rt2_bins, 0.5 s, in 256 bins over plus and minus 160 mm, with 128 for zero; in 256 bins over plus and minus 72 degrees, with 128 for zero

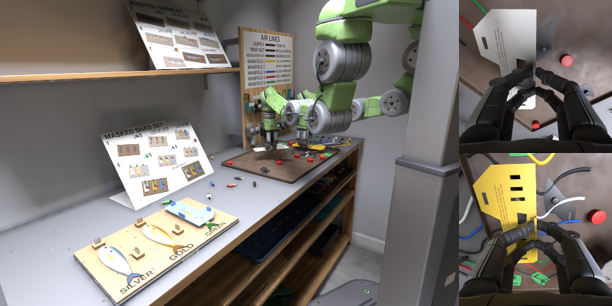R 621 -152 44, -1 0 -100, -37 93 1, 0, tips 18 -6 146, 18 7 147, -18 3 145, -18 -6 146. L 595 90 77, 1 -1 -100, -95 31 -1, 0, tips 19 5 146, 18 -9 146, -18 -4 146, -18 6 145. Base. Camera -454 784 439, 87 -39 -29, -42 -91 -6

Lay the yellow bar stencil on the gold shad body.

0 103 206 156 128 128 78 255 128 128 128 128 128 128 128 128 128 128 128 128 102 175 136 128 128 50 255 128 128 128 128 128 128 128 128 128 128 128 128 128 128 128
